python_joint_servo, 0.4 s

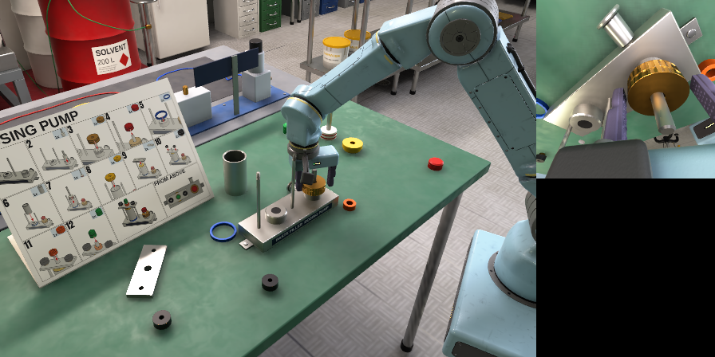R joints -10 33 -6 102 -9 52 36, 565 56 67, 0 0 -100, -74 -68 0, 65. Torso joints 515. Base. Camera 241 816 693, 38 -71 -59, -88 -48 0
arm.servo_j([-0.180, 0.584, -0.099, 1.788, -0.155, 0.906, 0.625])
arm.gripper.move(0.065)
torso.move(0.515)
base.move(0.000, 0.000, 0.000)

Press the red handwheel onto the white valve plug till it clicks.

arm.servo_j([-0.178, 0.519, -0.107, 1.757, -0.198, 1.020, 0.586])
